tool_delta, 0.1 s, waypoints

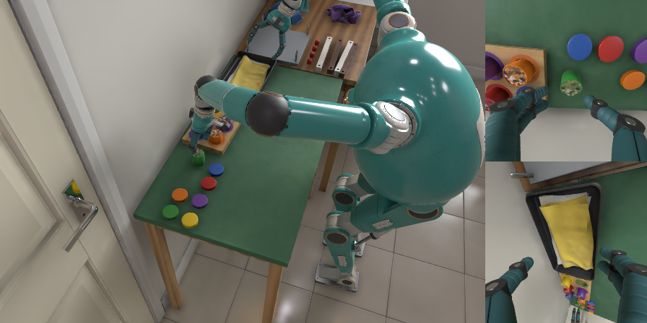R 88 872 1325, -48 86 -17, 82 38 -43, 100, tips 0 -59 146, 12 58 147, -12 57 147. L -128 919 865, -18 98 7, -35 1 -94, 53, tips 0 35 145, 12 -34 147, -12 -35 147. Base. Camera 1009, 1 76 65, 100 -1 0

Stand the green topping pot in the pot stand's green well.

R500500500500500500501t500500500i500500500m500500500 L501511512500500498500t500500500i500500500m500500500 B500500500
